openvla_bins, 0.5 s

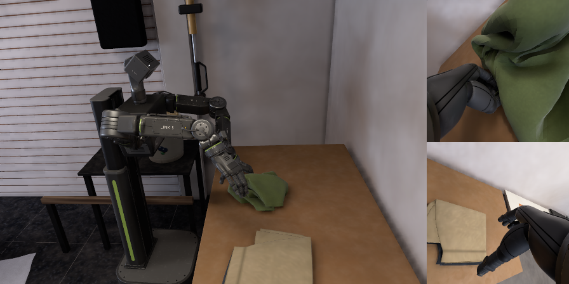R 62 140 1030, 8 90 43, 73 25 -64, 81, tips 13 -10 103, 18 89 104, 3 89 105, -11 90 102, -24 88 86. L 160 197 1591, 10 91 39, -99 7 9, 0, tips 14 -38 100, 18 -49 104, 3 -51 104, -10 -49 102, -23 -50 92. Base. Camera 888, -8 -90 -43

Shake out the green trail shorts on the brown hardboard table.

128 128 128 128 128 128 255 128 128 128 128 128 128 128 128 128 128 128 128 128 128 128 125 128 128 128 128 128 0 129 126 128 128 131 128 128 130 128 128 130 128 128 131 128 128 128 128
